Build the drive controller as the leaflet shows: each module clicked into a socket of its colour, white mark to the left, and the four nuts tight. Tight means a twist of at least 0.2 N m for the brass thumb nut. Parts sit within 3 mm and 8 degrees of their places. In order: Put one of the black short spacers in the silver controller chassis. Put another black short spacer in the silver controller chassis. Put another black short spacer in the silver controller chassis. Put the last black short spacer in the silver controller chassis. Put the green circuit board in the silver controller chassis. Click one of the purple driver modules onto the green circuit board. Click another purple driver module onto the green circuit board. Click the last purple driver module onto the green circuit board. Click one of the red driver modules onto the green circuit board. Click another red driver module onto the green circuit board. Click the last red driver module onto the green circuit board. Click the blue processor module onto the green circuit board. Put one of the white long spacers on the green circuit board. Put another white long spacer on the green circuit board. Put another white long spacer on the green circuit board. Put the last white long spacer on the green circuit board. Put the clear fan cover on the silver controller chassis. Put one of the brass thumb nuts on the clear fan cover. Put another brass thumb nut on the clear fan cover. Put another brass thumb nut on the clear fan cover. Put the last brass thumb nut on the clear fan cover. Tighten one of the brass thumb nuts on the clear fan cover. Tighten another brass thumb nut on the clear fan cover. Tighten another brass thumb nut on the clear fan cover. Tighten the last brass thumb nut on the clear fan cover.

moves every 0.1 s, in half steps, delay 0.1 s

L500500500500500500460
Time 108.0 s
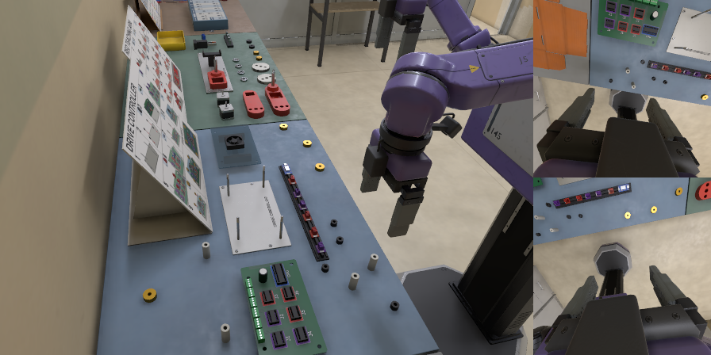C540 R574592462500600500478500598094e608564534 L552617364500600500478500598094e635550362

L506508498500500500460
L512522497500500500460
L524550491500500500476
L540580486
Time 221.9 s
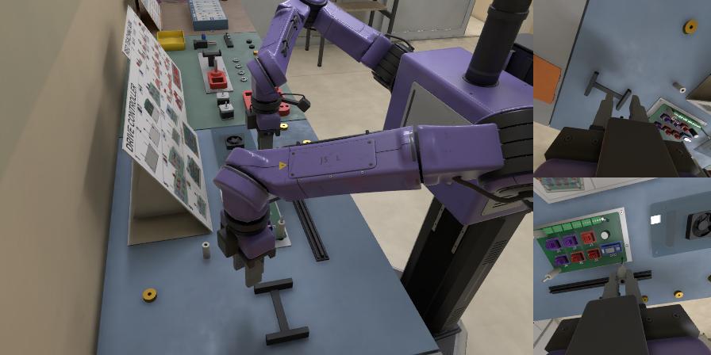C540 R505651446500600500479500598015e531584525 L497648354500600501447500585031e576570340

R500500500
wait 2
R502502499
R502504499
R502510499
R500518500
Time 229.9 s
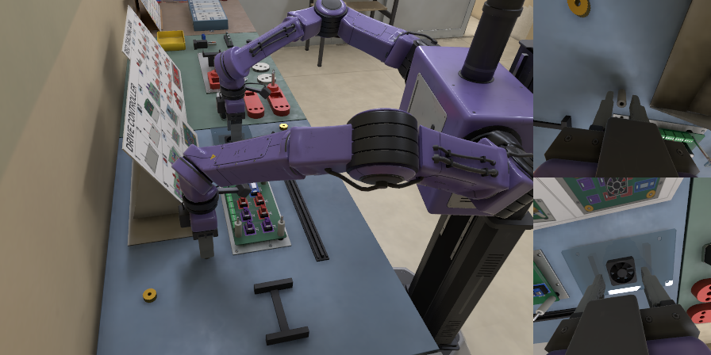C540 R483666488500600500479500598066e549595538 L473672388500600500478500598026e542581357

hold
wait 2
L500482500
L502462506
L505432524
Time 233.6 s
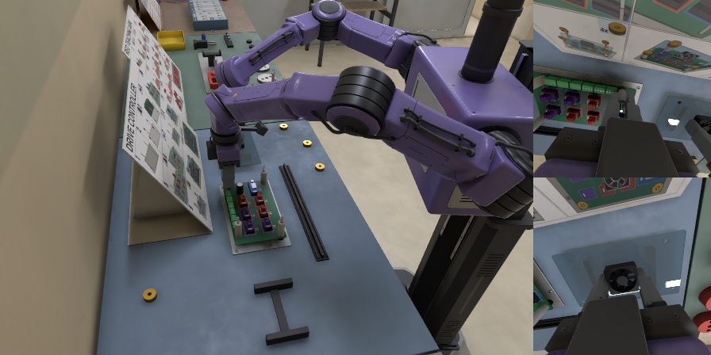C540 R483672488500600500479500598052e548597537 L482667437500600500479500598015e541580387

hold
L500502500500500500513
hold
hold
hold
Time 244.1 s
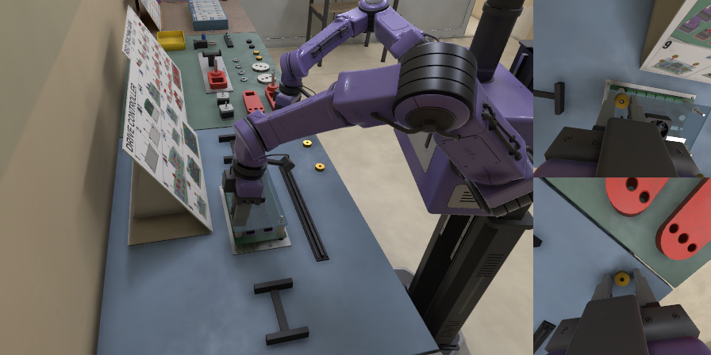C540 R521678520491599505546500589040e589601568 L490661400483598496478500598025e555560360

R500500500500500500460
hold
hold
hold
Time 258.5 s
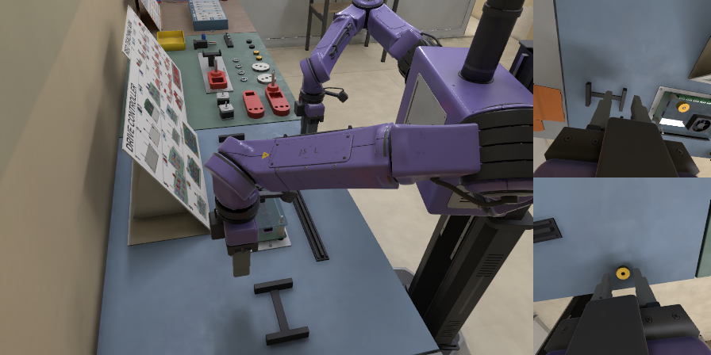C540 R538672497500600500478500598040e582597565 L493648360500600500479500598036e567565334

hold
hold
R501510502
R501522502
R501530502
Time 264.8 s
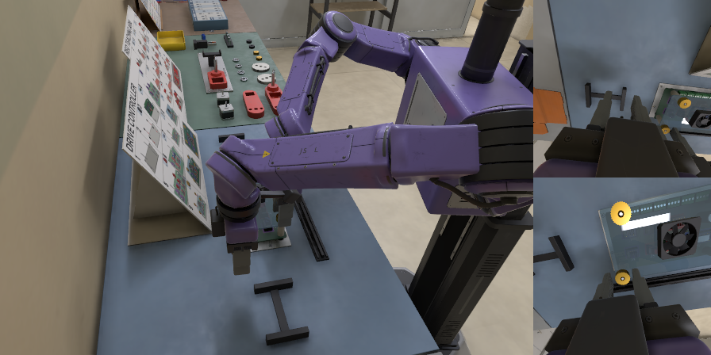C540 R514659401500600500479500598036e543587478 L494649362500600500488500599036e567565333

R442434565500518500500 L539510576500620500500
R423458585500524500500 L541510582500632500500e492530479
R411488600500526500500 L544510585500636500500e489530483
R406506605500528500500 L544510585500638500500e483532486
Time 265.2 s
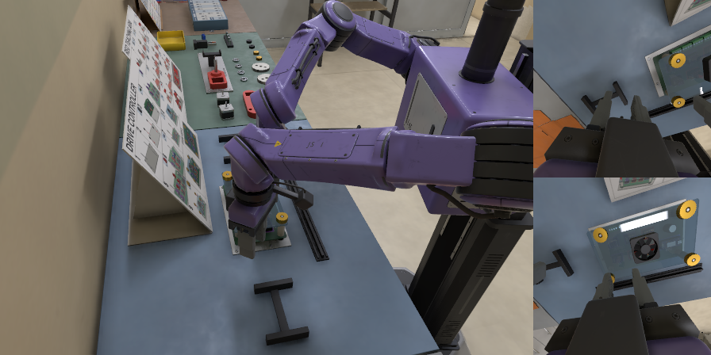C540 R505650411500600500488500599036e543583484 L500650373500600500550500587036e567568331

R404516606500528500500 L544512585502638499500e479528494
R406520605500528500500 L544512585502638499500e475526501
R416524596500526500500 L544510585502636499500e473524506
R426528582502522499500 L544510583500636500500e469524509
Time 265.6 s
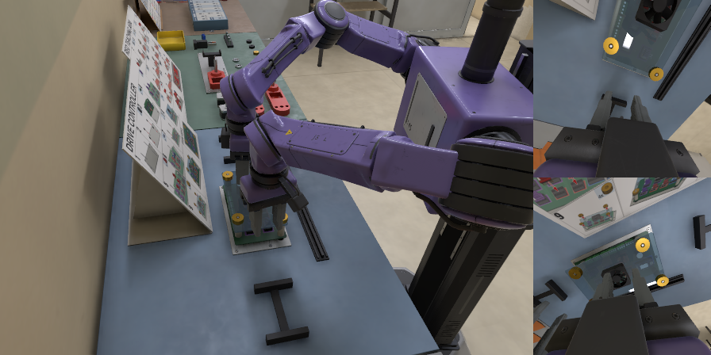C540 R490652428500600500503500600036e541586493 L506652386500600500596500529036e564572330

R450530557502516499500 L542514577500626500500e468524512
R470528534 L537518568500610500500e469524514
R488520514 L527524548500580500500
R495510506 L517526530502550499500
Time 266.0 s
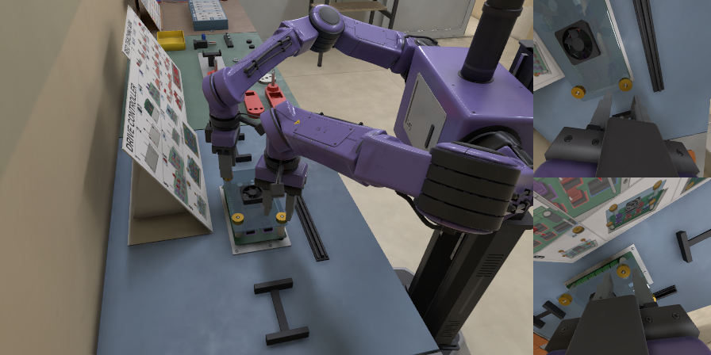C540 R482657437501600500512500599036e539589497 L513654398500600499593500463036e559576332

L509520516502526499500
hold
hold
hold
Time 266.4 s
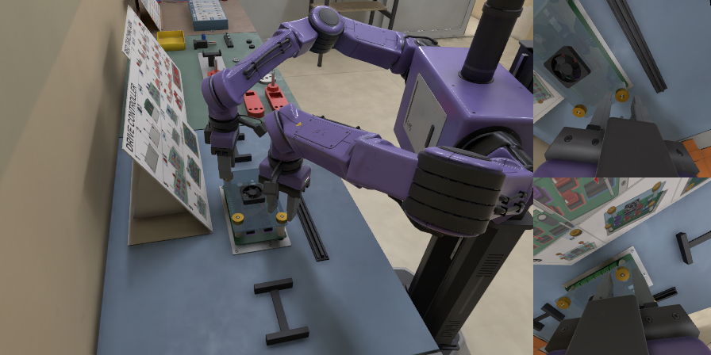C540 R482658437500600500512500599036e539590497 L514657401500600500585500448036e556578333

hold
R500510500 L500512500
R500522500 L500522500
R500530500 L502530499
R500530500 L500528500
R500520500 L500520500
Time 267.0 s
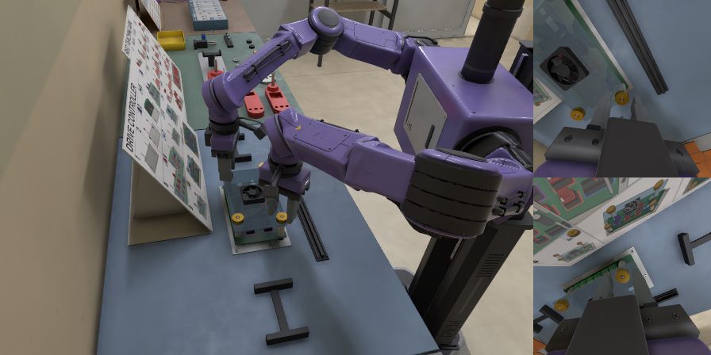C540 R482660437500600501512499599036e539591497 L514660401500600500586500448036e556579333

R500510500498508501464 L500512500501506502464
R500502500498542501500 L500504500501540502500
R500500500498582501500e505484494 L500500500500582500500e495526485
R500500500500614500500 L500500500500614500500
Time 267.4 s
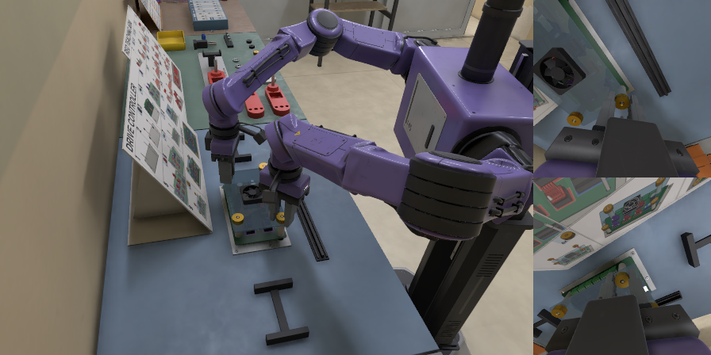C540 R482663437500600500517500599025e539592497 L514662401500600500583500445025e555581333

R500500500500630500500e508474485 L500500500500630500500
R500500500500636500500 L500500500501634502500
R500500500500636500500e511474480 L500500500500636500500e495540485
R500500500500636500500 L500500500500636500500
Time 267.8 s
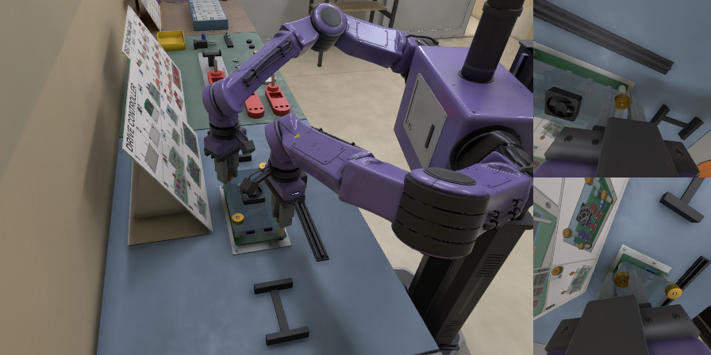C540 R482663437500600500573500568025e540588495 L514662401500600500533500406025e554586331

R500500500500622500500 L500500500500622500500
R500500500500550500500e503490491 L500500500500550500500
R500500500501464502510 L500500500500464500510e502494499
R499500498500394500509 L500500500500394500509
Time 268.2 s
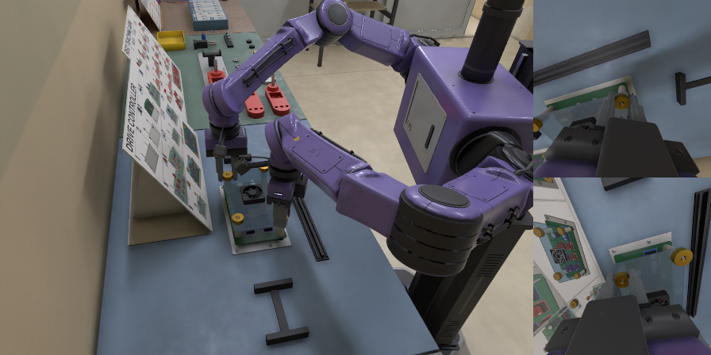C540 R482663437500600500599500510025e542584491 L514662401500600500469500405025e553591329

R500500500500360500500e487532525 L500500500500360500500
R500500500500350500500 L500500500500350500500
R501500502500348500500e487536525 L500498500500348500500e506458515
R500500500501348502500 L500498500500348500500
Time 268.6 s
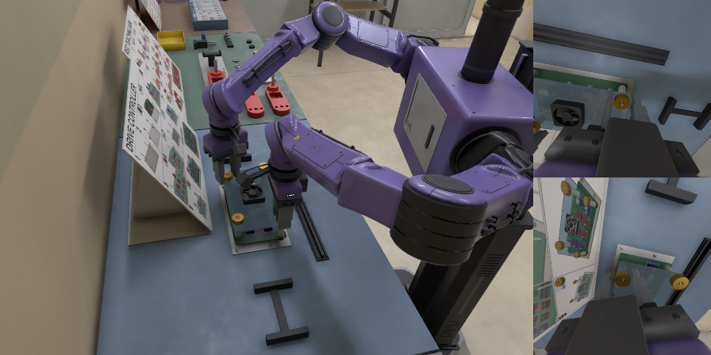C540 R482663437500600500574500567034e540588494 L514663401500600500531500405034e554586330

R500500500501348502500e489534520 L502498499500348500500
R500500500500348500500 L500500500500348500500
R500500500500348500500e491538517 L500500500500348500500e510454526
R501498502500348500500 L501500502500348500500
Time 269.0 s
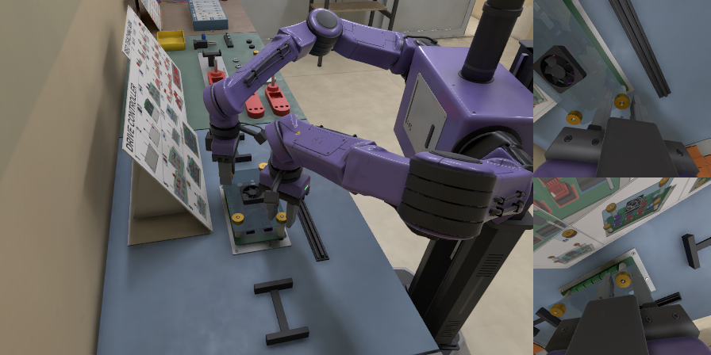C540 R482663437500600500501500600034e538593498 L514662401500600500591500459034e555579334

R500500500500348500500e491540513 L500500500500348500500e510452533
R500500500500348500500 L500498500500348500500
R500500500500348500500e494538508 L500498500500348500500e513448542
R500500500500348500500 L500498500499348498500
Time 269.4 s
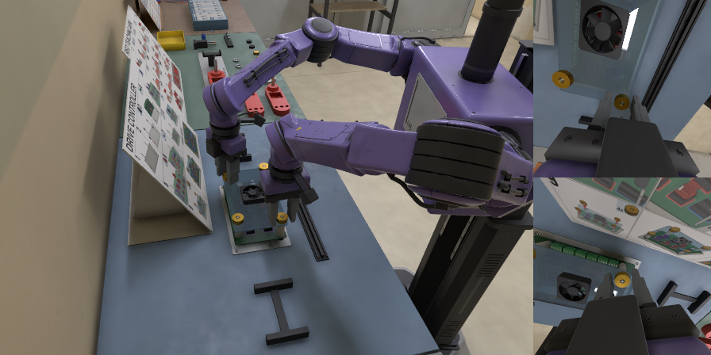C540 R482662437500600500427500568034e537598500 L514663401500600500592500539034e557571339

R501500502501348502500e497534509 L500500500499348498500
R500500500500348500500 L500500500500348500500
R500500500500348500500e497536505 L500500500500348500500e520448561
R500500500500348500500 L500498500500348500500
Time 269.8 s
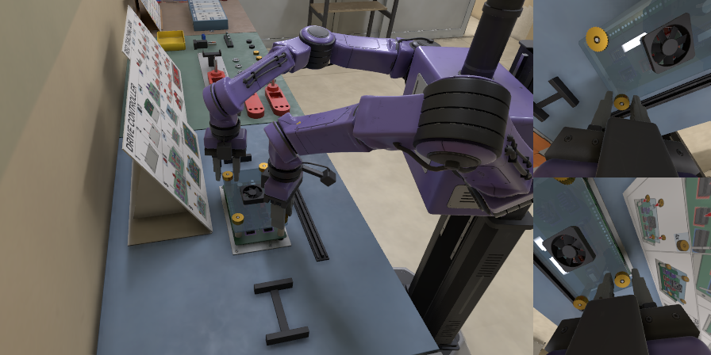C540 R482663437500600500400500492034e536604501 L514663401500600500533500594034e559562347

R500500500500348500500e499538502 L500498500500350500500
R498500501500348500500 L500500500500350500500e522456575
R499500502498348501500 L500500500500350500500
R501502502498348501500 L502500499500348500500e525468578
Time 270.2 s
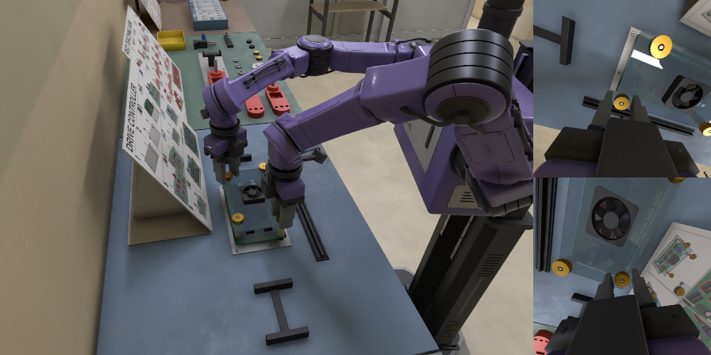C540 R482662437501600500439501421034e536609501 L514662401500600500453500588034e563554358

R500500500498348501500 L500498500500348500500
R500500500501348502500e501532496 L500498500500348500500
R500500500501356502500 L500500500500356500500
R500500500501394502500 L500500500500394500500
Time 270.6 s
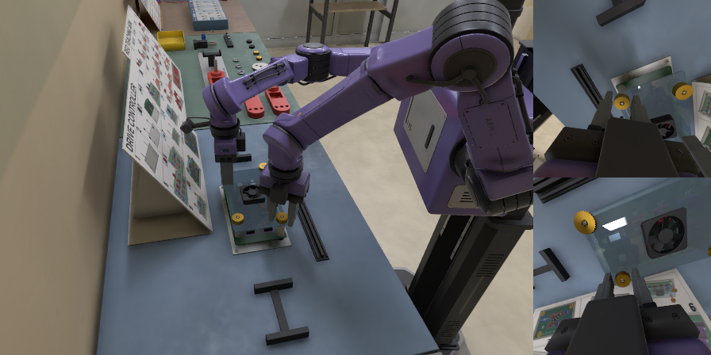C540 R482662437500600500517500401034e536614501 L514662401500600500403500525034e567549371

R500500500500440500500 L500500500
hold
hold
hold
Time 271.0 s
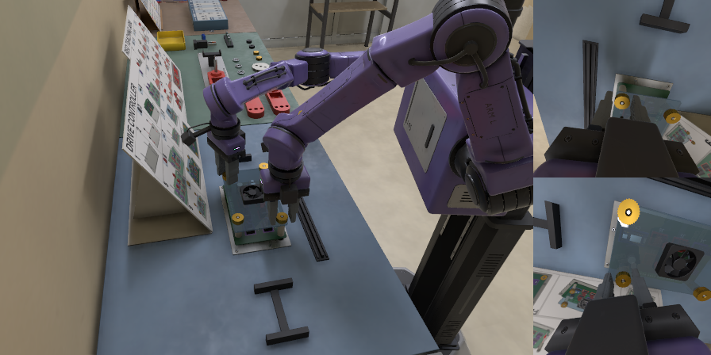C540 R482663437500600500559500419034e536616500 L514662401500600500402500479034e569548378

hold
R500500500500546500466e501494502 L500500500500546500466e491504469
R500500500500592500500 L500500500500592500500
R500500500500632500500e499476504 L500500500500632500500e477516423
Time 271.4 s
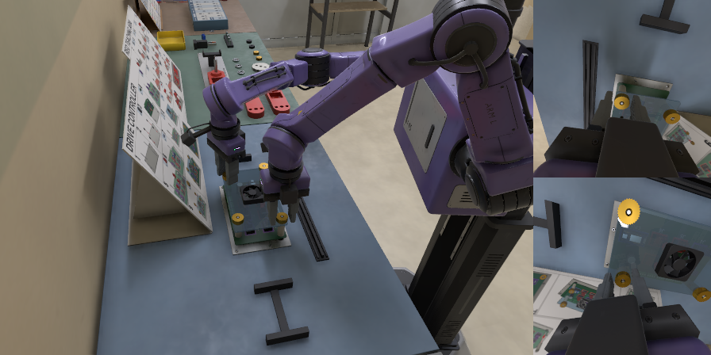C540 R482663437500600500557500418033e536616500 L514662401500600500402500482026e569548378

R500500500500648500500 L500500500501646502500
R500498500500652500500e499472504 L500500500500650500500e476530413
R500498500500652500500 L500500500500652500500
R500498500500652500500e498472499 L500500500502652499500
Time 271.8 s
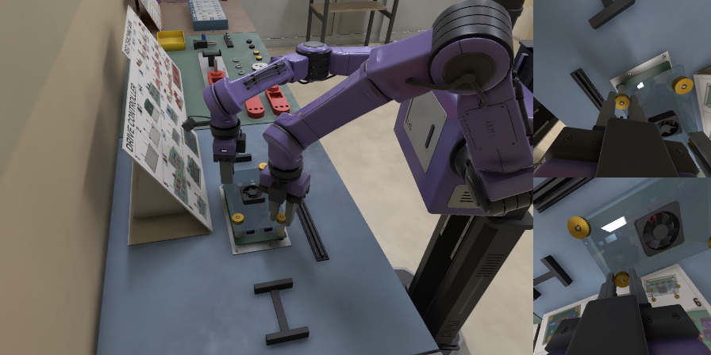C540 R482663437500600500486500401025e536612501 L514662401500600500415500553025e565551366

R500498500500652500500 L500500500502652499500e475544416
R500498500500652500500 L498500501502652499500
R500498500500652500500 L498500501502650499500e479556423
R500498500500652500500 L498500501502650499500
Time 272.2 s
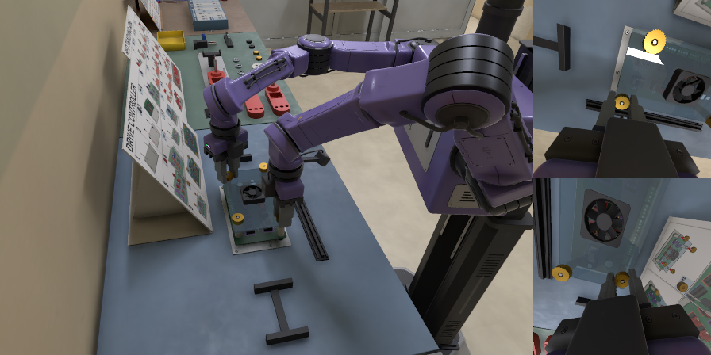C540 R482663437500600500418500443025e536608502 L515662401500600500482501598025e561557353

R500498500500652500500e502466493 L498500501500650500500e481560435
R500498500500652500500 L498500501501652502500
R500498500499652498500e504468493 L498500501502652501500
R500498500500652500500 L498500501502652499500
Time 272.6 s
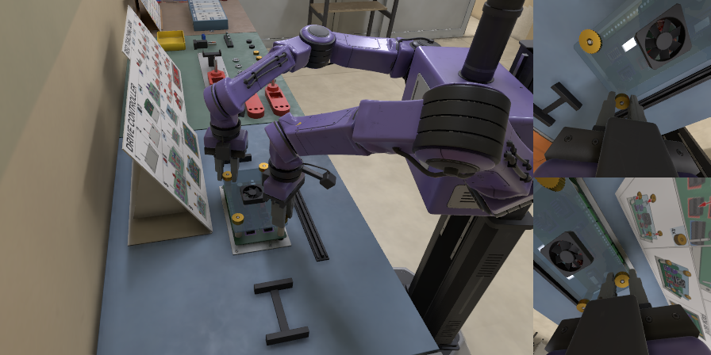C540 R482663437500600500402500522025e537602501 L515662401500600499560500580025e558566343

R500498500500652500500e505468488 L498500501500652500500e486556458
R500498500500652500500 L498500501500652500500
R500498500500652500500 L500498500500652500500
R500498500500652500500e508466485 L501498502502652499500e491552469
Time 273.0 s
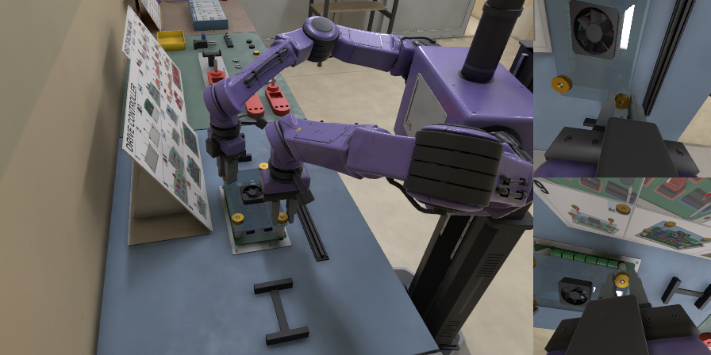C540 R482663437500600500450500587025e537597499 L514663401500600500600500509025e556575336

R500498500500652500500 L501498502500652500500
R500498500500652500500 L500498500500652500500
R500498500500654500500e509468481 L500498500500652500500e494548479
R500498500500654500500 L500498500500652500500
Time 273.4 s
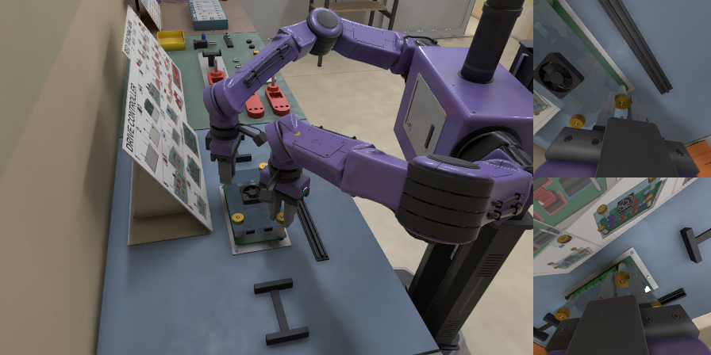C540 R482663437500600500530500595025e539591497 L514663401500600500574500433025e555582332

R500498500500652500500 L500498500500652500500
R500498500500652500500e512470476 L500498500500652500500e495542485
R500498500500636500500 L500498500500636500500
R500498500500560500500 L502498499500560500500
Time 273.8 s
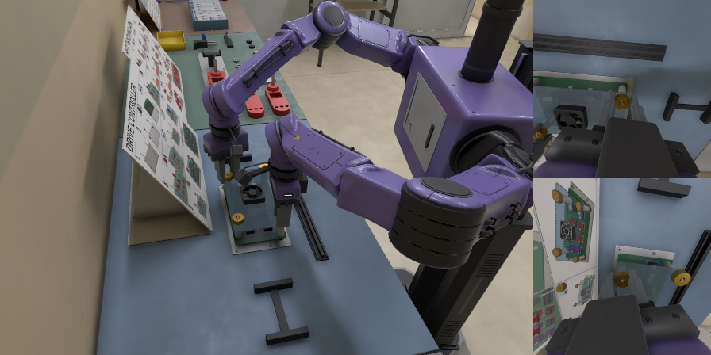C540 R482663437500600500591500542025e541586493 L514663401500600500501500400025e554589330

R500498500500470500510e498508507 L502498499500470500510
R500498500500396500509 L502498499500396500509
R500498500500362500500e487532527 L502498499500360500500e505466511
R500498500500350500500 L500500500500350500500
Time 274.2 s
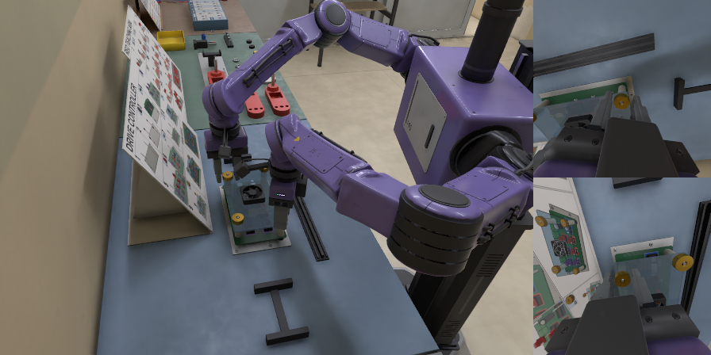C540 R482663437500600500595500532034e541585493 L514662401500600500491500400034e554590329

R499500502500348500500 L500500500500348500500
R498500501500348500500e490534522 L500500500500348500500e506456519
R500500500500348500500 L500500500500348500500
R500500500500348500500e491538519 L500500500502348499500
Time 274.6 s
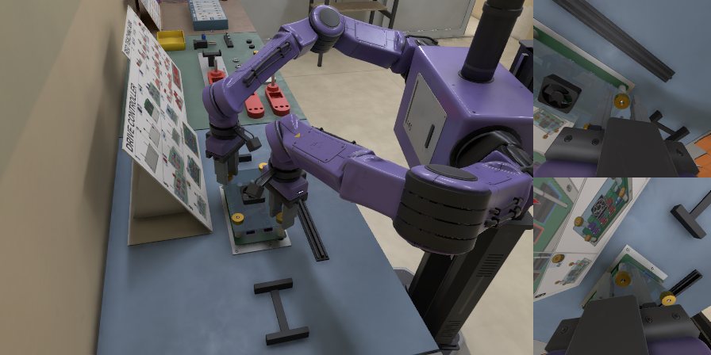C540 R482663437500600500541500591034e539590496 L514662401500600500566500425034e555583332

R501500502500348500500 L500500500500348500500
R501500502500348500500e492538517 L500498500500348500500e510452528
R500500500500348500500 L501498502499348498500
R500500500500348500500e496538514 L500498500500348500500
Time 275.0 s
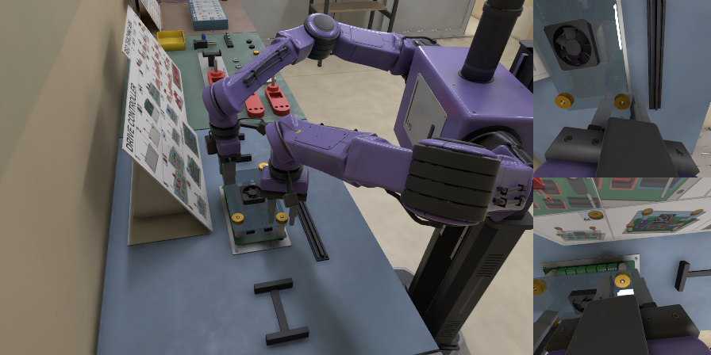C540 R482662437500600500460500592034e537596499 L514663401500600500600500499034e556576336

R500500500500350500500 L500500500500348500500
R500500500500350500500e495536510 L500500500500348500500e516446545
R500500500500348500500 L500500500500348500500
R500500500500348500500e498536507 L500498500500348500500e518448553
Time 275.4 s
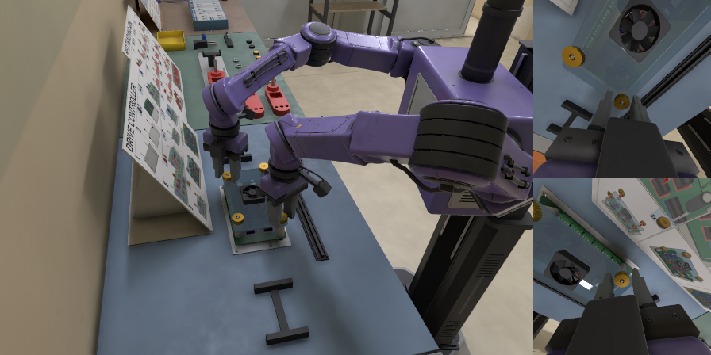C540 R482662437500600500406500533034e537601500 L514663401500600500569500573034e558567342

R500500500500348500500 L500498500500348500500
R500500500500348500500e499536502 L500498500500348500500
R500500500500348500500 L500500500500348500500
R501502502500348500500e499536502 L500500500500348500500e522456573
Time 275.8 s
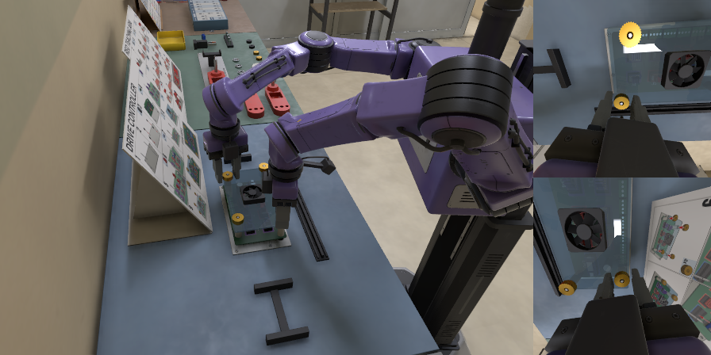C540 R482662437500600500412500453034e536606501 L514662401500600500492500600034e561559352

R500500500498348501500 L500500500500348500500
R500500500498348501500e500534500 L500500500500348500500
R500500500498348501500 L500500500500350500500
R500500500500348500500e501534498 L500498500500350500500e525476578
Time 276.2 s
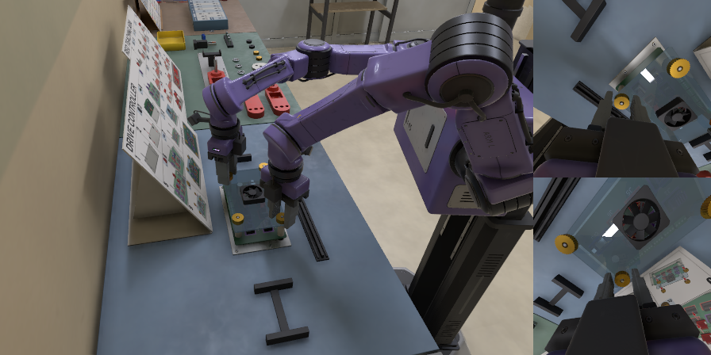C540 R482663437501600500475500403034e536612501 L514663401500600500421500561034e564552364

R500500500501356502500 L500498500500356500500
R500500500500394500500 L500498500500394500500
R500500500 L500500500500440500500
R500500500500476500500
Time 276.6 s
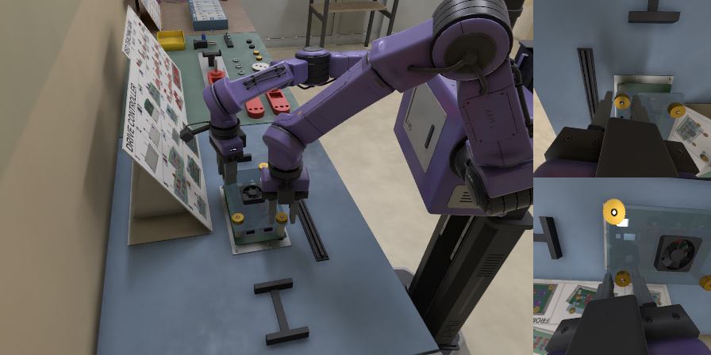C540 R482662437500600500551500414034e536616500 L514662401500600500401500488034e568548376

hold
hold
hold
R502500499500546500466e501498502 L500500500500546500466
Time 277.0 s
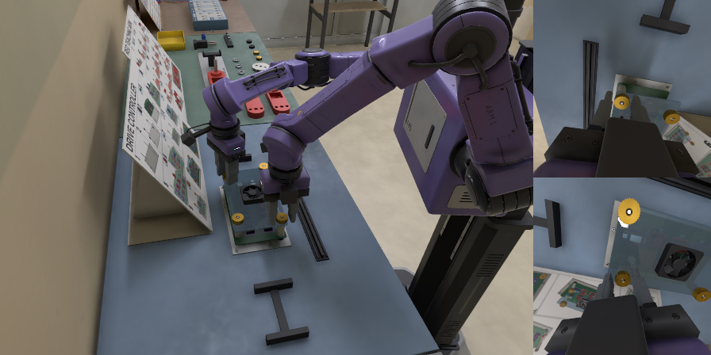C540 R482663437500600500560500420034e536616500 L514662401500600500402500478034e569548377

R502500499500592500500 L500500500500592500500
R500500500500632500500 L500500500500632500500e477518423
R500500500500648500500 L500500500501648502500
R500500500500652500500e499472502 L500500500501652502500
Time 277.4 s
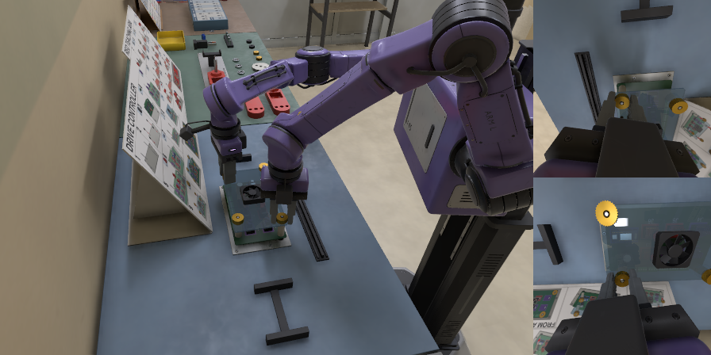C540 R482663437500600500527500404025e536615501 L514662401500600500401500515025e567549372

R500500500500652500500 L500500500502652499500
R500500500500652500500e500472500 L500500500502650499500e474542414
R500500500500652500500 L500500500502650499500
R500500500500652500500e501470498 L500498500502650499500e476552419
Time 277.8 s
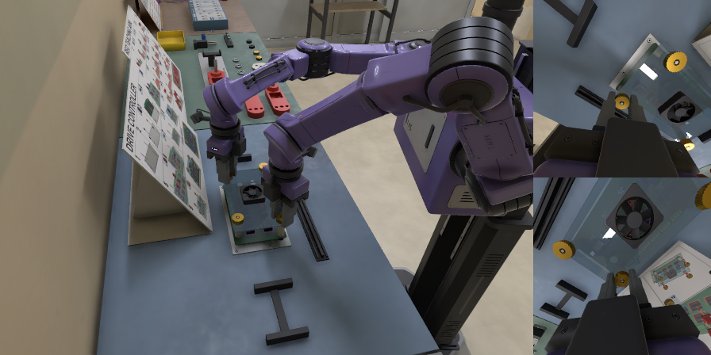C540 R482663437500600500448500415025e536610501 L515663401500600499444500583025e563554359

R500500500500652500500 L498498501500652500500
R500500500500652500500e503470495 L498498501500652500500e479558431
R500500500500652500500 L498498501500652500500
R500500500500652500500e502470493 L498498501502652499500
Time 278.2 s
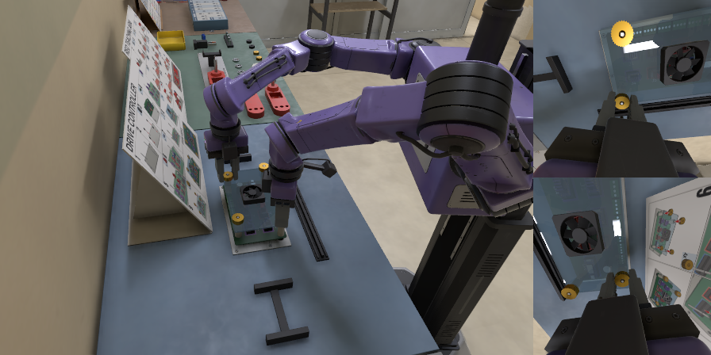C540 R482663437500600500402500481025e536605501 L515663401500600499523501597025e560562347

R500500500500652500500 L498498501502652499500
R500500500500652500500e503468491 L498498501502652499500e486558452
R500500500500652500500 L498498501500650500500
R500498500500652500500e507468488 L498498501500650500500e489556462
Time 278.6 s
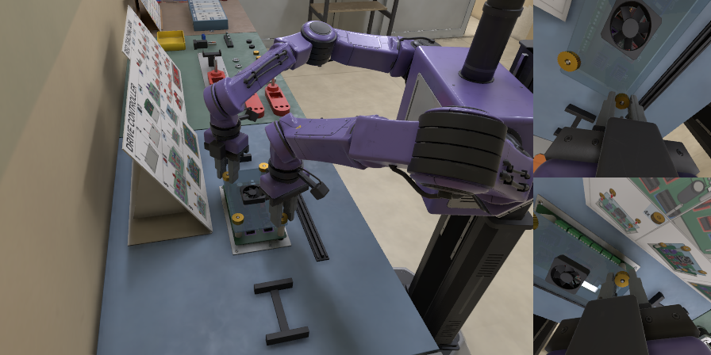C540 R482663437500600500420500559025e537599500 L514663401500600500587500549025e557571339

R500498500500652500500 L500498500500650500500
R500498500500654500500e508466485 L500498500502652499500
R500498500500654500500 L500498500502652499500
R500498500500652500500e509468483 L500498500502652499500e493548475
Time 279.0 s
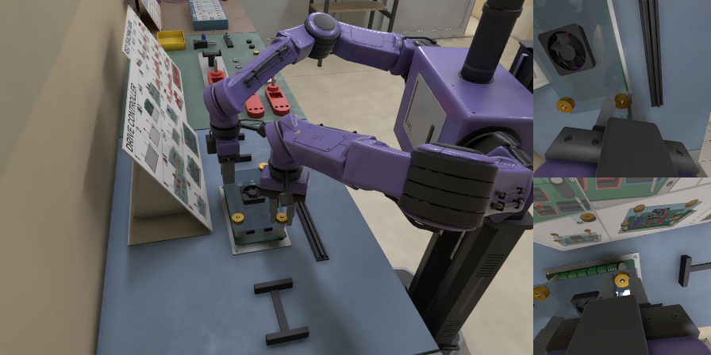C540 R482663437500600500489500599025e538594498 L514663401500600499595500469025e555579334

R498498501500652500500 L500498500500652500500
R498498501500652500500 L500498500500652500500
R498498501500652500500e512468476 L500498500500652500500e495544483
R500498500500652500500 L500498500500652500500
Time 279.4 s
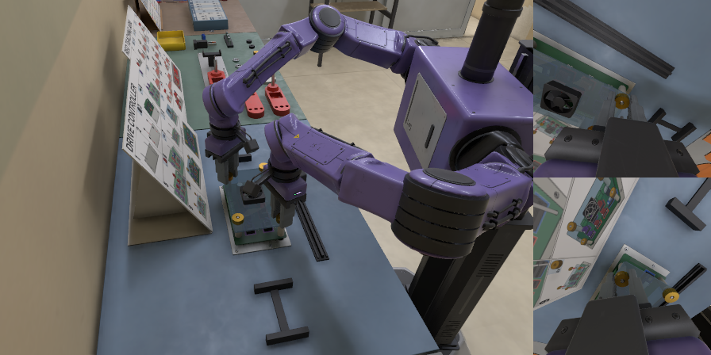C540 R482663437500600500566500575025e540588495 L514663401500600500541500409025e554586331

R500498500500638500500 L500498500500638500500
R500498500500560500500 L500498500502560499500
R500498500502470501510 L502498499502470499510e504494499
R500498500502396501509 L502498499500396500509
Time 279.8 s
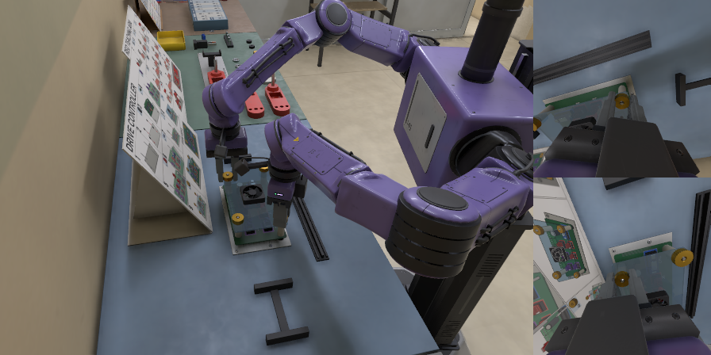C540 R482663437500600499599500511025e542584491 L514663401500600500470500405025e553592329

R500498500501362502500 L502498499500360500500e505468509
R501500502500350500500 L502498499500348500500
R501500502500348500500 L500498500500346500500
R501500502500348500500e489534520 L500500500500348500500e506456519
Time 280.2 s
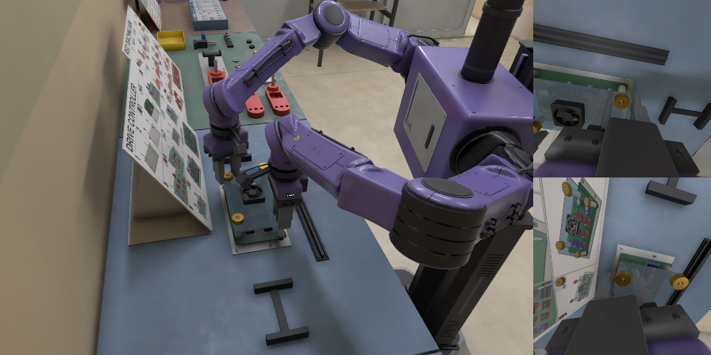C540 R482662437500600500574500567034e540586494 L514662401500600500531500405034e554587330

R500500500500348500500 L500500500500348500500
R500500500500348500500e489538520 L500500500500348500500e507456523
R500500500500348500500 L500498500499348498500
R500500500500348500500e490538515 L500498500499348498500e509452529
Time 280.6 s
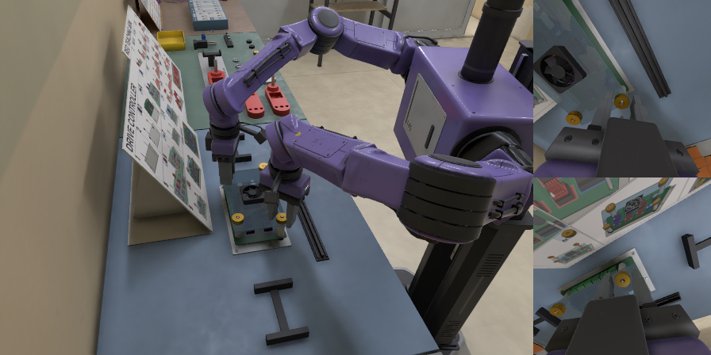C540 R482662437500600500501500600034e539591497 L514663401500600500591500459034e555580333

R498500501500348500500 L500498500499348498500
R500500500500348500500e493538512 L500500500500348500500e510450535
R500500500500348500500 L500500500500348500500
R501500502500348500500e495536510 L502500499500348500500e515448544
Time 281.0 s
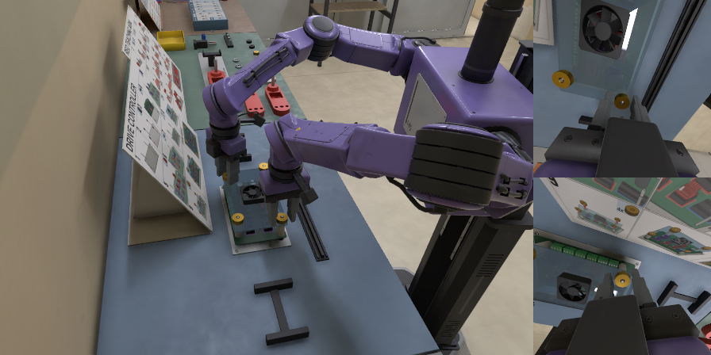C540 R482662437500600500427500568034e537597499 L514662401500600500592500539034e557572338

R500500500501348502500 L500500500500348500500
R500500500501348502500e496536507 L500498500500348500500e518446555
R500500500500348500500 L500498500500348500500
R500500500500348500500e497538505 L500498500500348500500e519448563
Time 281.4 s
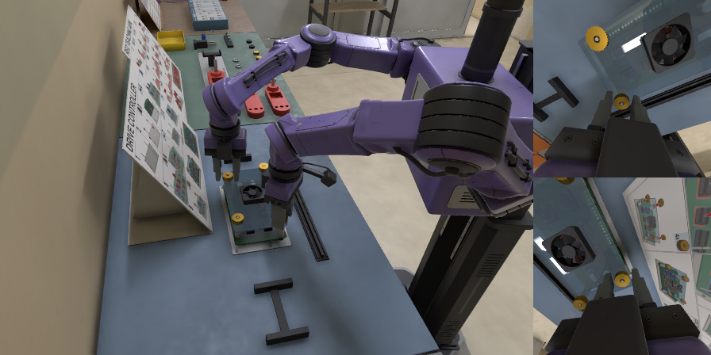C540 R482662437500600500400500492034e537602501 L514663401500600500533500594034e559563346

R501500502500350500500 L500500500500350500500
R500500500500348500500e498536501 L500500500500350500500
R500500500500348500500 L500500500500350500500
R500500500500348500500e500534500 L500498500500348500500e525464578
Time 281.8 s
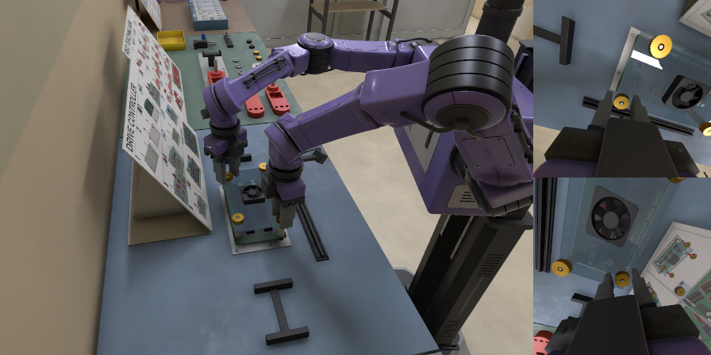C540 R482662437500600500438500421034e536608501 L514663401500600500453500588034e562555356

R500500500500348500500 L500498500500348500500
R500502500498348501500e499532498 L500498500500348500500
R500500500498356501500 L501500502500356500500
R500502500498394501500 L500500500500394500500
